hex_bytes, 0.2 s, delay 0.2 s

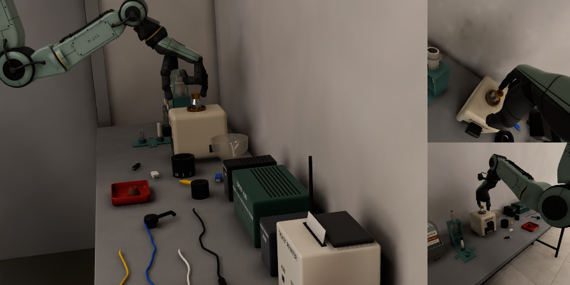R -97 343 1721, 0 100 0, 99 0 16, 49, tips 20 9 149, 19 103 150, 8 52 89, -14 48 80. Camera 528, -2 27 96, 100 6 0

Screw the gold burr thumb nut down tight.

7FC85783B8018005C898880181F7E07FE7D37CD800800800800800800
